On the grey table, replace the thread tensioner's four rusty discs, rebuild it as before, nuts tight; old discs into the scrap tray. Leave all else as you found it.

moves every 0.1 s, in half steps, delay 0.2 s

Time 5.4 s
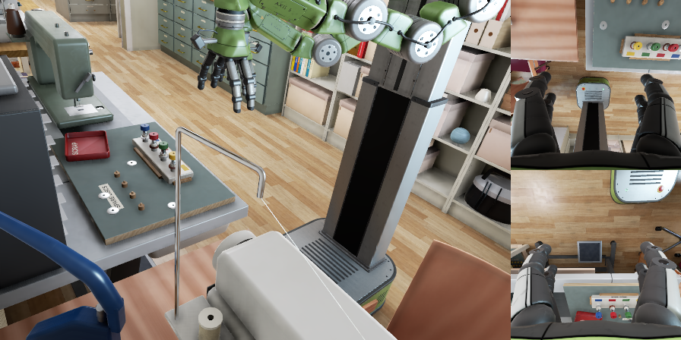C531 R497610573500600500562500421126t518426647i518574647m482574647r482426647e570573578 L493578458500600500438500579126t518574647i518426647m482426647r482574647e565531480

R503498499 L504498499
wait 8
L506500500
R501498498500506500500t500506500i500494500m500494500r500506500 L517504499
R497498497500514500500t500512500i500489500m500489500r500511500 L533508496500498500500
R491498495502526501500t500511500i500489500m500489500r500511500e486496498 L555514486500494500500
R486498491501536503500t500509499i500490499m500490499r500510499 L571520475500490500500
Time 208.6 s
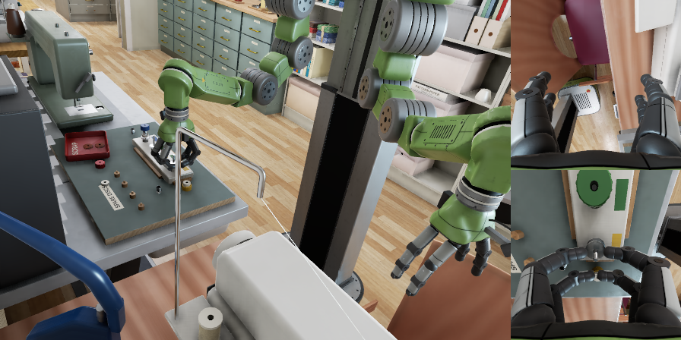C531 R462641476500600500579500561021t518482632i518518632m482508628r482491628e514596530 L593612366500600500407500462126t518574647i518426647m482426647r482574647e592575438

R499506502i500493497m500504502r500497502
R501502503t500504498i500494497r500497502
Rt500503498m500503501r500497501
Ri500495498m500502501r500498501
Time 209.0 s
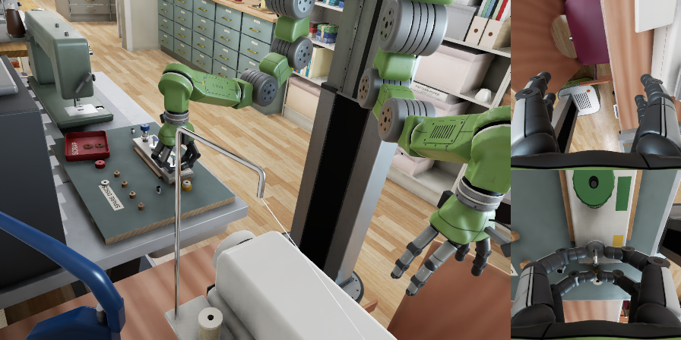C531 R462643476500600500579500561021t518482632i518518632m482509628r482490628e515597530 L593612366500600500407500462126t518574647i518426647m482426647r482574647e592575438

Rr500498501
Rt500505498i500493497m500499500r500501500
Rt500506497i500490495m500496498r500504498
Rt500507496i500489494m500495497r500505497
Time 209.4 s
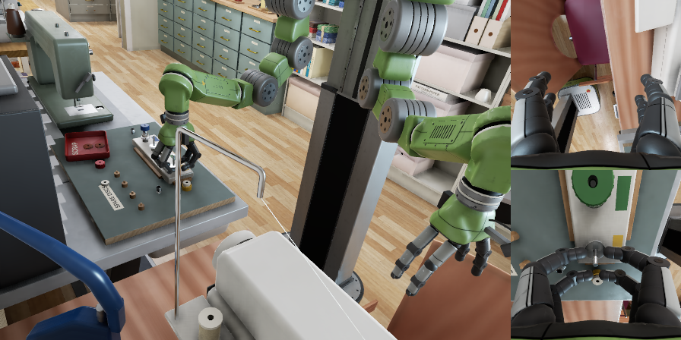C531 R462643476500600500579500561021t518481631i518518632m482512629r482488630e515597530 L593612366500600500407500462126t518574647i518426647m482426647r482574647e592575438

Ri500489495m500496498r500504498
Rt500506497i500490496m500499500r500501500
Ri500491496m500501501r500499501
Rt500505497i500492496m500502501r500498501
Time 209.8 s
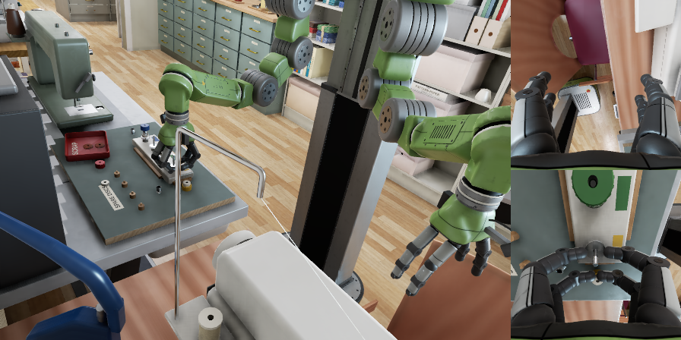C531 R462643476500600500579500561021t518481631i518518632m482508627r482492627e515597530 L593612366500600500407500462126t518574647i518426647m482426647r482574647e592575438

Rt500502498i500496498m500501500r500499500
Rt500499500i500501500m500499499r500501499
Rm500500499r500500499
Rt500498500i500502500m500501500r500499500
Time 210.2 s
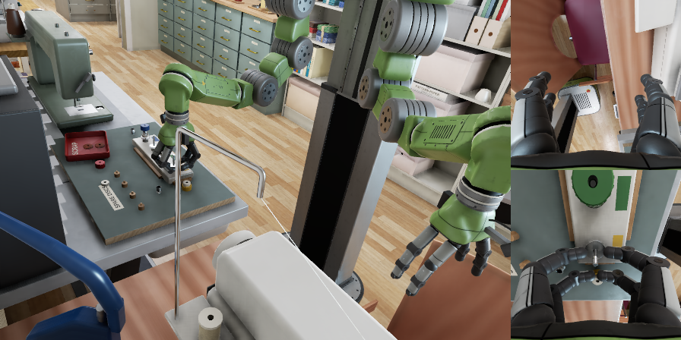C531 R462643476500600500579500561021t518481631i518518632m482509628r482491628e515597530 L593612366500600500407500462126t518574647i518426647m482426647r482574647e592575438

Rt500496499i500505499m500509501r500491501
Rt500494499i500507499m500514502r500487502
Rt500497499i500504499m500512502r500488502
Rt500499500m500508502r500492502
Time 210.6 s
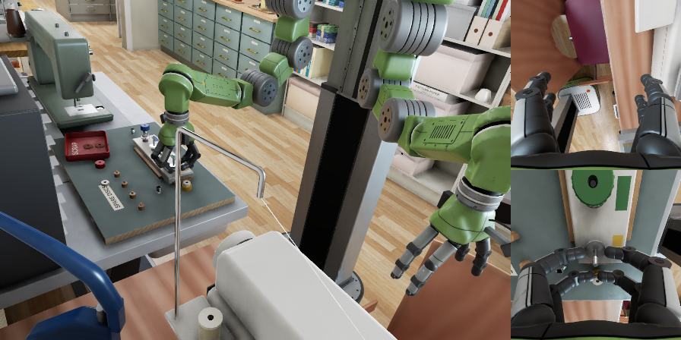C531 R462643476500600500579500561025t518479631i518520632m482511628r482489628e515597530 L593612366500600500407500462126t518574647i518426647m482426647r482574647e592575438

hold
hold
hold
hold
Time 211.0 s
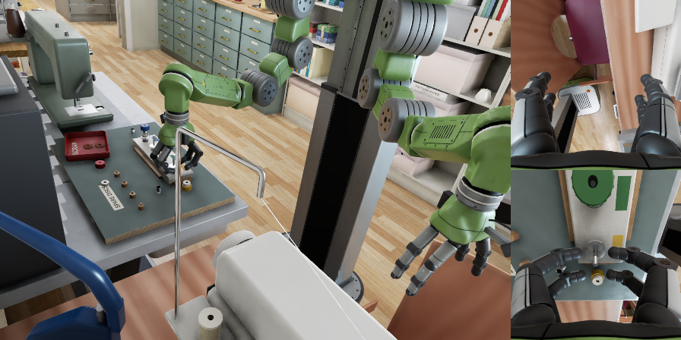C531 R462643476500600500579500561032t518476631i518524631m482523630r482477630e515597530 L593612366500600500407500462126t518574647i518426647m482426647r482574647e592575438

R499494502
R499488502
R501480503
R501472503500502500500
R501474503
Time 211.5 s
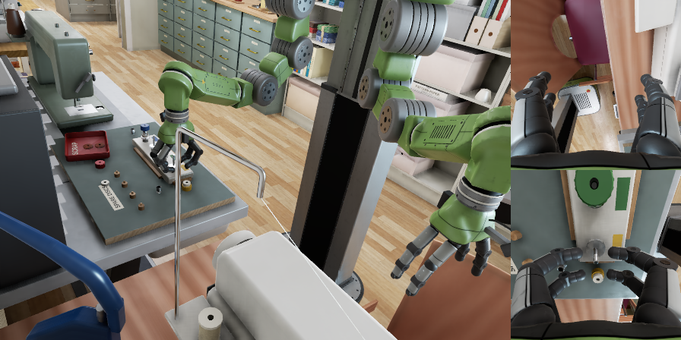C531 R462641476500600500579500561032t518476631i518524631m482523630r482477630e515596530 L593612365500600500407500462126t518574647i518426647m482426647r482574647e592575438

R501482503
R499488502
hold
hold
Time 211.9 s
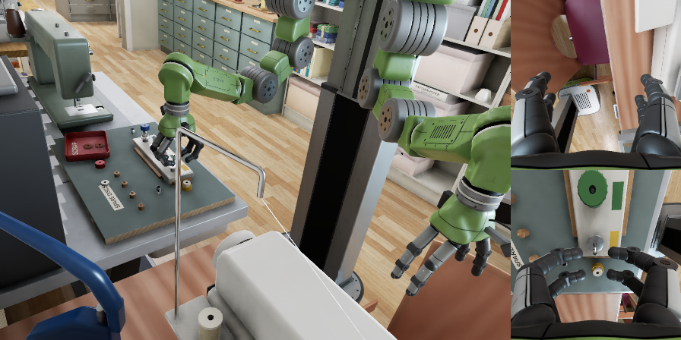C531 R463637476500600500580500560032t518476631i518524631m482523630r482477630e514594530 L593612366500600500407500462126t518574647i518426647m482426647r482574647e592575438

hold
Rt500498503i500503503m500503503r500497503
Rt500487511i500514511m500515512r500486512
Rt500468517i500532517m500533517r500467517
Rt500460512i500540512m500541512r500459512
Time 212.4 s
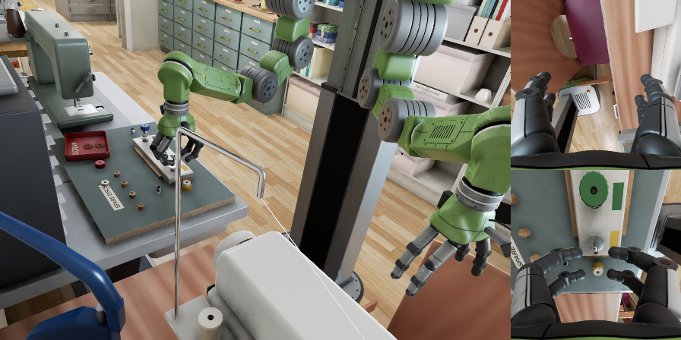C531 R462637476500600500580500560035t518474633i518526633m482525632r482475632e514594530 L593612366500600500407500462126t518574647i518426647m482426647r482574647e592575438

Rt500466504i500534504m500534504r500466504
Rt500481499i500520499m500520499r500480499
Rm500508499
hold
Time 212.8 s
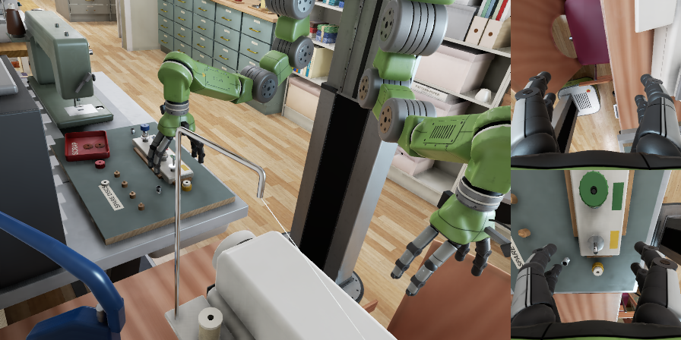C531 R462637476500600500580500560122t518431648i518569647m482569647r482431647e514594530 L593612366500600500407500462126t518574647i518426647m482426647r482574647e592575438

Rt500500499i500499500m500499500r500501500
R501496503t500509500i500493500m500493500r500507500
R501490503t500513500i500488500m500488500r500512500
R501480503t500511500i500488500m500489500r500511500
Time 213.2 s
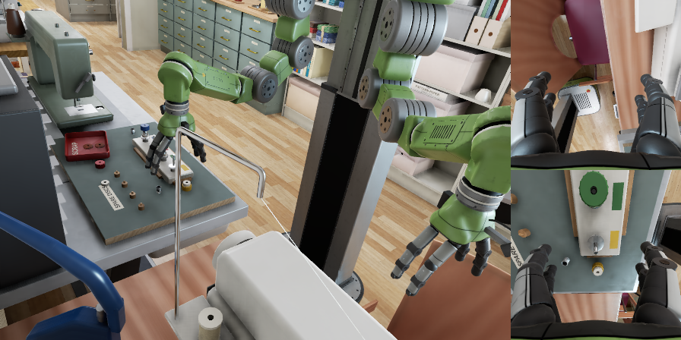C531 R462637476500600500580500560126t518427647i518573647m482573647r482427647e514594530 L593612366500600500407500462126t518574647i518426647m482426647r482574647e592575438

R499470502t500507500i500489500m500489500r500511500
R502472501t500505500i500489500m500489500r500511500
R502482501t500504500i500489500m500489500r500511500
R505490497t500505500i500489500m500489500r500511500
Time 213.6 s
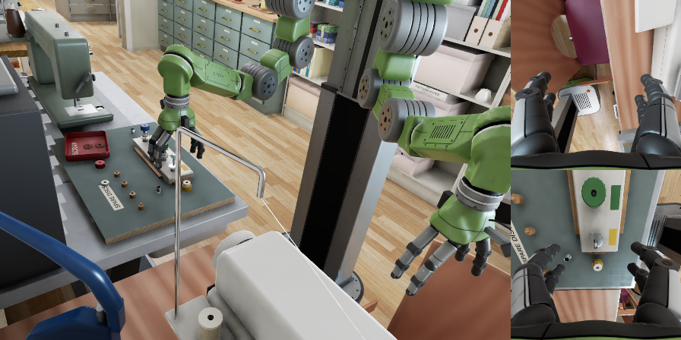C531 R463631476500600500580500560098t518442647i518556647m482556647r482443647e514591529 L593612366500600500407500462126t518574647i518426647m482426647r482574647e592575438

R508492494t500507500i500488500m500489500r500511500
R509494490t500508500i500488500m500489500r500511500
R513496487t500509500i500488500m500488500r500512500
R513498487t500509500i500488500m500488500r500512500
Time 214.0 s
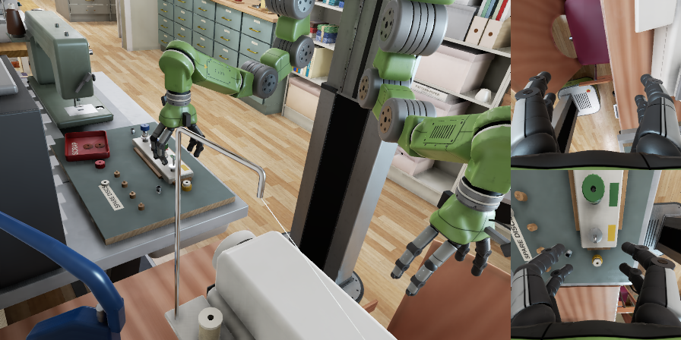C531 R464630474500600500580500560080t518448647i518544647m482545647r482455647e514590529 L593612366500600500407500462126t518574647i518426647m482426647r482574647e592575438

R513500487t500509500i500488500m500488500r500512500
R513500485t500508500i500488500m500488500r500512500
R514502483t500511500i500493500m500489500r500512500
R515504486t500512500i500494500m500494500r500506500
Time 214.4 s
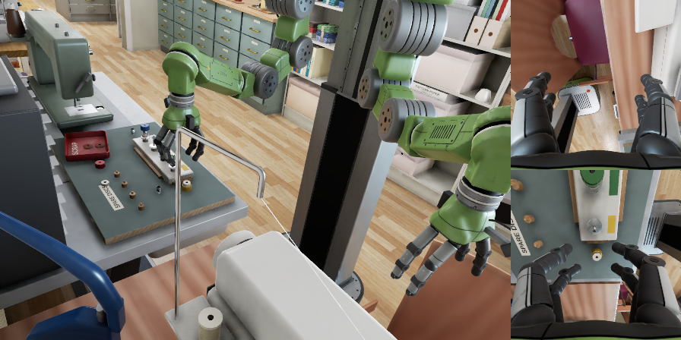C531 R466630471500600500580500560054t518460647i518530647m482531647r482469647e514590528 L593612365500600500407500462126t518574647i518426647m482426647r482574647e592575438

R515504486t500513500i500496500m500496500r500504500
R513506487t500502499i500497499m500496499r500504499
R510506489t500513495i500479492m500479492r500521492
R509506490t500504500i500499500m500499500r500501500
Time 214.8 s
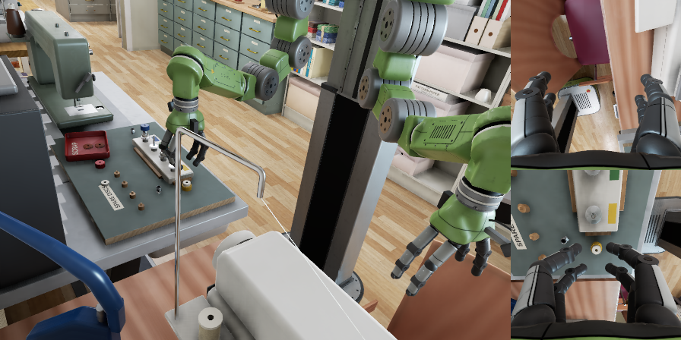C531 R469631467500600500580500560032t518474647i518522647m482522647r482478647e514590526 L593612365500600500407500462126t518574647i518426647m482426647r482574647e592575438

R509508490t500510498i500489496m500489496r500511496
R509508492t500498502i500509503m500510503r500490503
R506508494
R506508496
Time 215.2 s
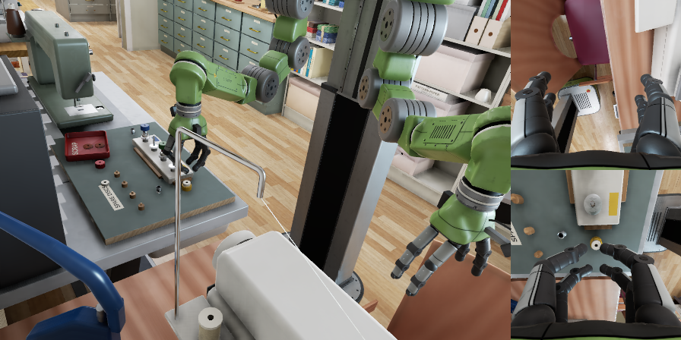C531 R472633464500600500580500560014t518482645i518512644m482512644r482488644e515592525 L593612365500600500407500462126t518574647i518426647m482426647r482574647e592575438

R506506496
R506506496e502500501
R505508497e502500501
R504506499e502502501
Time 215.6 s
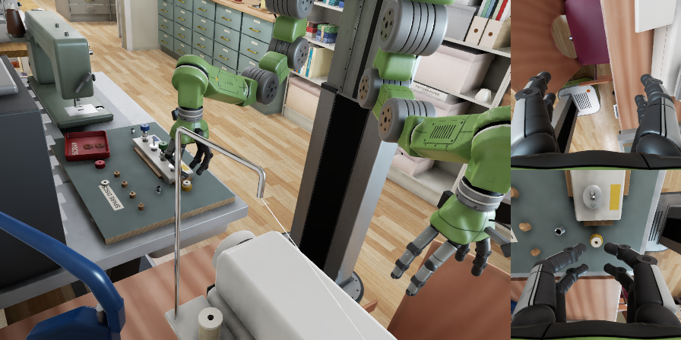C531 R473634463500600500580500560025t518479646i518520646m482520646r482480646e515593524 L593612365500600500407500462126t518574647i518426647m482426647r482574647e592575438

R504506499e500504500
R503504499e500504500
R502502501
R502502501
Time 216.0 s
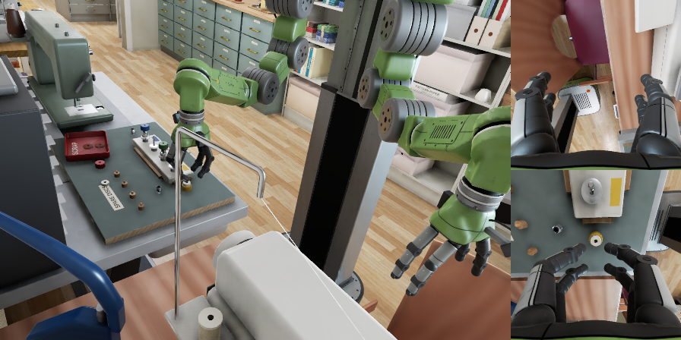C531 R474636462500600500580500560026t518479646i518520646m482521646r482479646e515593524 L593612366500600500407500462126t518574647i518426647m482426647r482574647e592575438

hold
hold
R499500502
R499506502
R501512503
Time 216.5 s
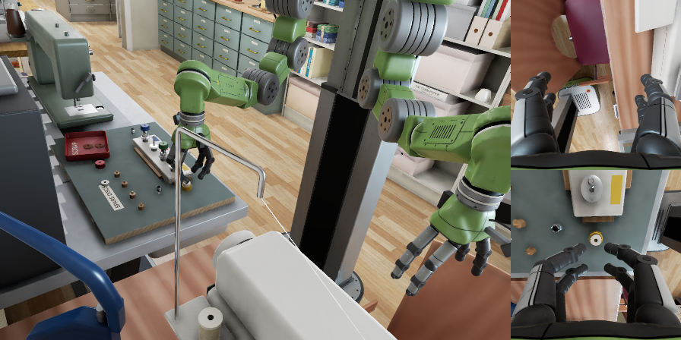C531 R474636461500600500580500560026t518479646i518520646m482521646r482479646e515593524 L593612365500600500407500462126t518574647i518426647m482426647r482574647e592575438

R501520503
R499526502
R499528504
R501524504
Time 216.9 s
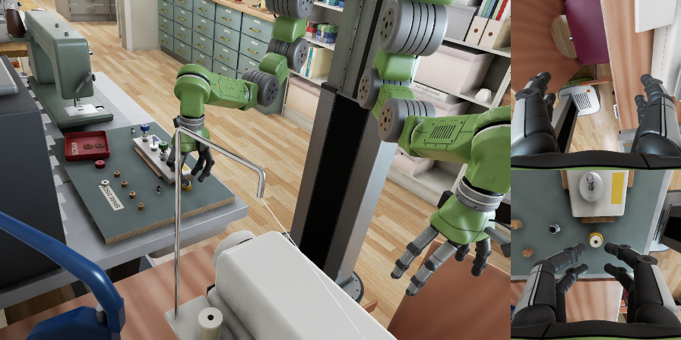C531 R474639461500600500580500560026t518479646i518520646m482521646r482479646e515595524 L593612365500600500407500462126t518574647i518426647m482426647r482574647e592575438

R501518503
R501510503
R499504502
hold
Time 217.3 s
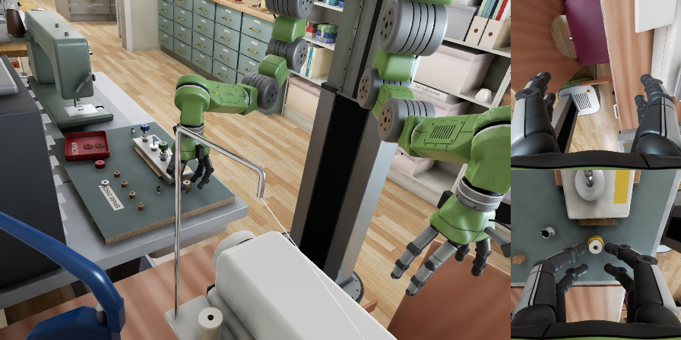C531 R474645462500600500580500560026t518479646i518520646m482521646r482479646e516597525 L593612365500600500407500462126t518574647i518426647m482426647r482574647e592575438

hold
hold
Rt500505500i500496500m500496500r500504500
hold
Rt500505500m500496500r500504500
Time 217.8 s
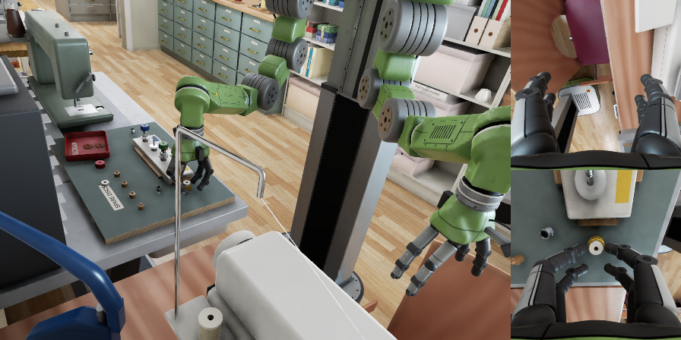C531 R474645462500600500580500560026t518479646i518520646m482521646r482479646e516598525 L593612365500600500407500462126t518574647i518426647m482426647r482574647e592575438

Rt500504500i500499500m500496500r500504500
Rt500501500m500500501r500500501
Rt500505498i500492498m500494498r500506498
Rt500509496i500485494m500488495r500512495
Rt500512495i500481493m500484493r500516493
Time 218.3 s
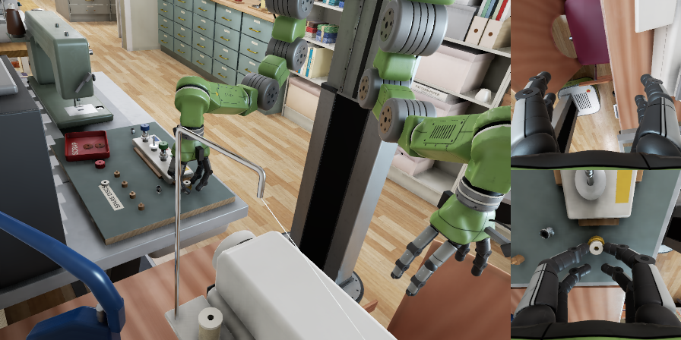C531 R474645462500600500580500560019t518484647i518518647m482516647r482484647e516598525 L593612365500600500407500462126t518574647i518426647m482426647r482574647e592575438

R501498503
R501494503t500513495i500482493m500492497r500508497
R501490503
R501484503
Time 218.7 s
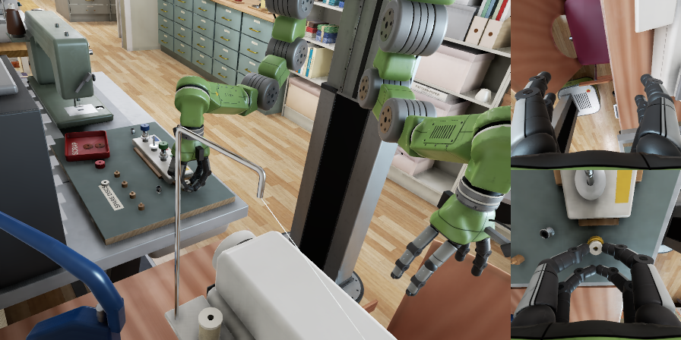C531 R474645462500600500580500560015t518485646i518515646m482506642r482494642e516598525 L593612365500600500407500462126t518574647i518426647m482426647r482574647e592575438

R499472504
R498458506
R491448514
R482438524
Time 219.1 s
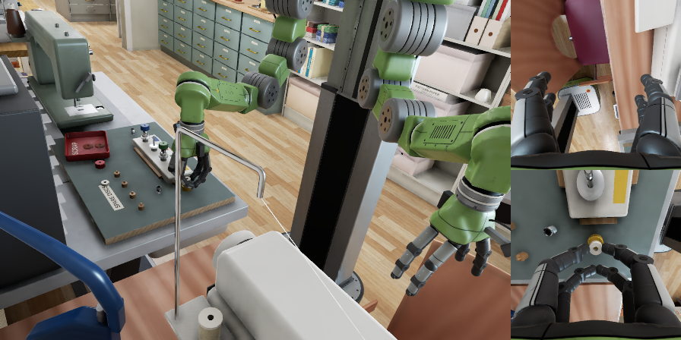C531 R474642462500600500580500560014t518485646i518515646m482506643r482494643e516596525 L593612365500600500407500462126t518574647i518426647m482426647r482574647e592575438

R474442536
R466460546
R464480547
R468496540
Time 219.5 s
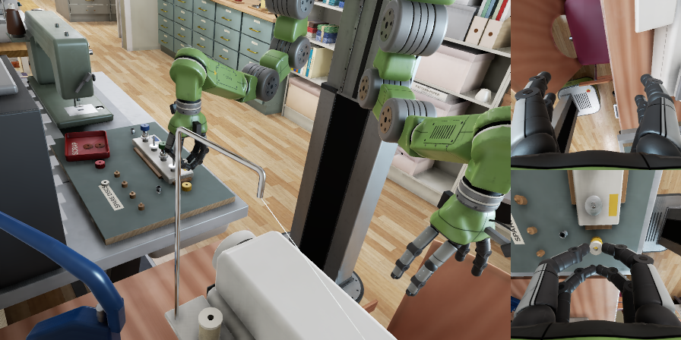C531 R469628467500600499580501560014t518485646i518515646m482506643r482494643e514589527 L593612365500600500407500462126t518574647i518426647m482426647r482574647e592575438

R478504531
R487508521
R492504512
hold
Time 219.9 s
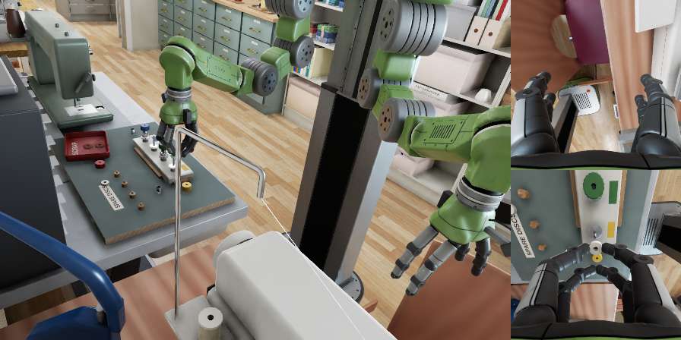C531 R463628475500600500580500560014t518485646i518515646m482506643r482494643e514588529 L593612366500600500407500462126t518574647i518426647m482426647r482574647e592575438

hold
R501500503
hold
R499502502
R499504502
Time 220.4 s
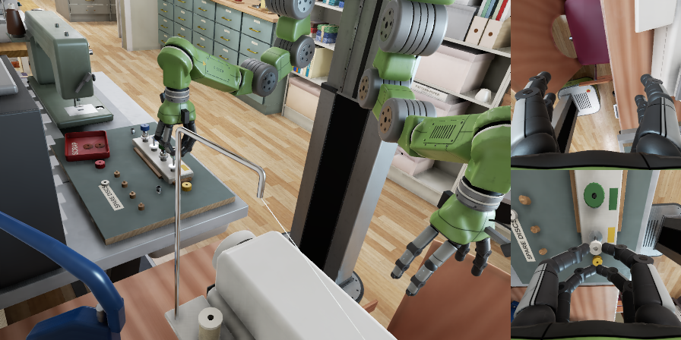C531 R462628476500600500580500560014t518485646i518515646m482506643r482494643e513588529 L593612366500600500407500462126t518574647i518426647m482426647r482574647e592575438

R501506503
R501508503
R501510503
R499510502
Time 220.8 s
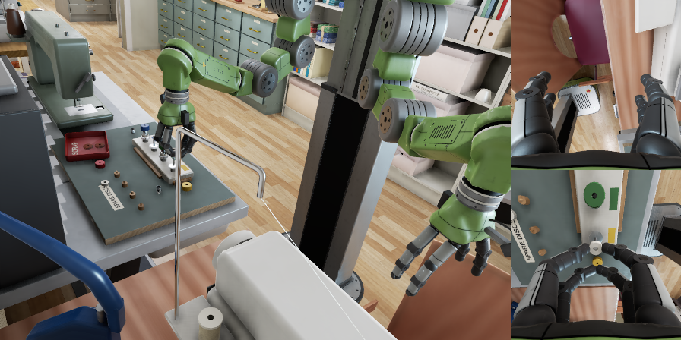C531 R462629476500600500580500560014t518485646i518515646m482506643r482494643e514589529 L593612365500600500407500462126t518574647i518426647m482426647r482574647e592575438

R499510502
R501510503
R501508503
R499508502
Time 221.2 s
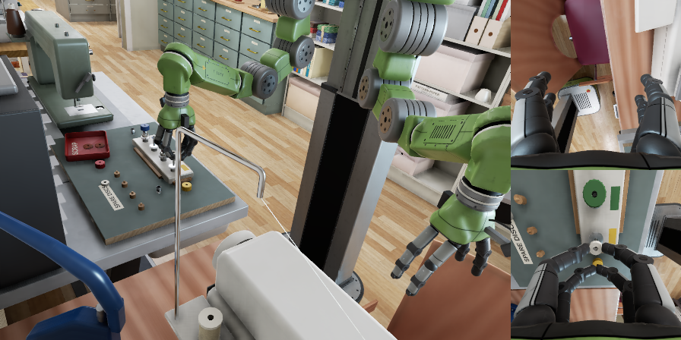C531 R462632476500600500580500560014t518485646i518515646m482506643r482494643e514591529 L593612366500600500407500462126t518574647i518426647m482426647r482574647e592575438

R499510502
R501510503
R501508503
R501508503
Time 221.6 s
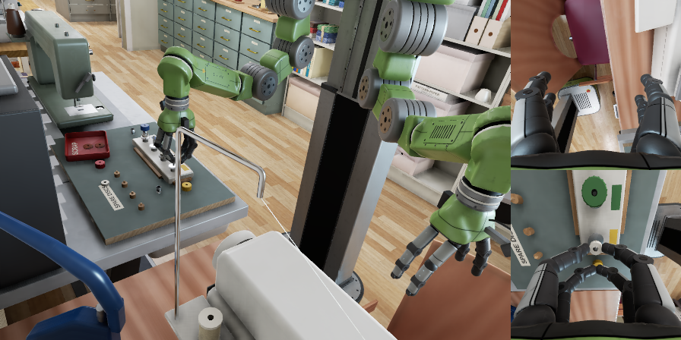C531 R462634476500600500580500560014t518485646i518515646m482506643r482494643e514592529 L593612366500600500407500462126t518574647i518426647m482426647r482574647e592575438

R499508502
R499508502
R501508503
R501510503
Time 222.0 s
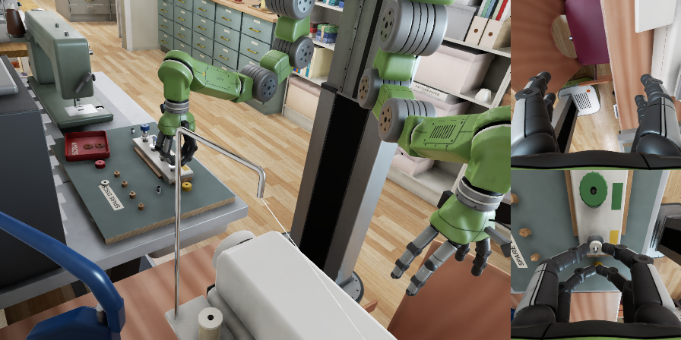C531 R462636476500600500580500560014t518485646i518515646m482506643r482494643e514593530 L593612366500600500407500462126t518574647i518426647m482426647r482574647e592575438

R501510503
R499508502
R499508502
hold
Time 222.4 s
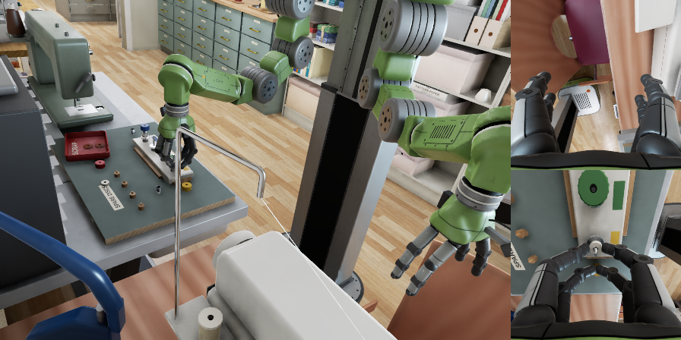C531 R462638476500600500580500560014t518485646i518515646m482506643r482494643e514594530 L593612366500600500407500462126t518574647i518426647m482426647r482574647e592575438

R501502503
hold
hold
hold
